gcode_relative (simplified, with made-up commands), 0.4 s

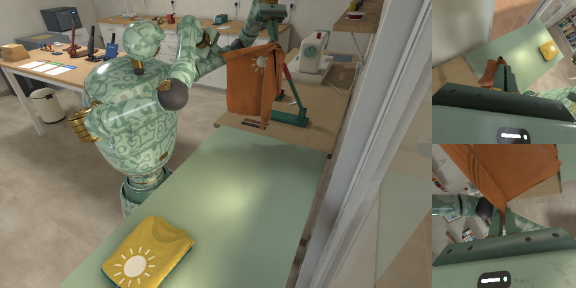R 310 294 1186, 17 78 -60, -17 -58 -80, 8. L 532 299 1267, 43 -53 -73, -69 -71 11, 3. Base. Camera 836 -614 1492, -43 68 -59, 86 51 -4

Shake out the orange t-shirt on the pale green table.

T1 G91 G1 X1.9 Y-47.2 Z-47.3 A-4.1 B1.7 C-1.0 S8.1
T2 G91 G1 X0.3 Y-47.9 Z-46.1 A4.6 B-1.4 C-4.5 S1.4
